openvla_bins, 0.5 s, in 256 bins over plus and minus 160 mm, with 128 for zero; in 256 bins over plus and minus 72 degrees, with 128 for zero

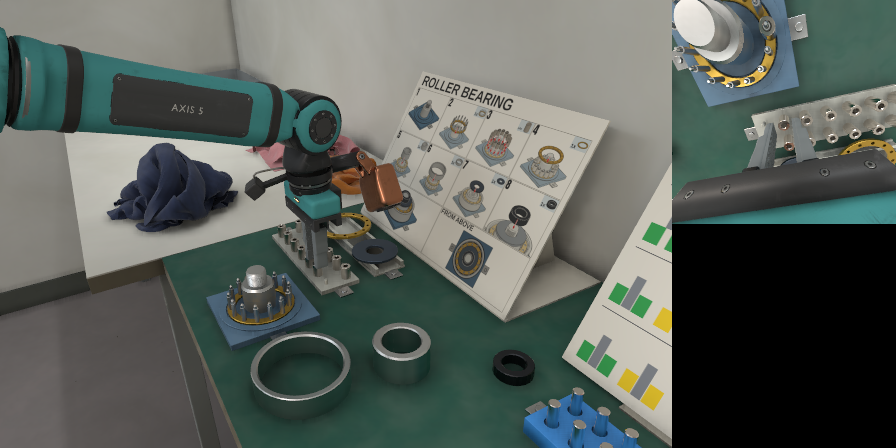R -32 52 879, 6 89 45, -45 -38 81, 23. Camera 486, -6 -89 -45

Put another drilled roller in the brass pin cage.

128 131 129 128 128 128 53
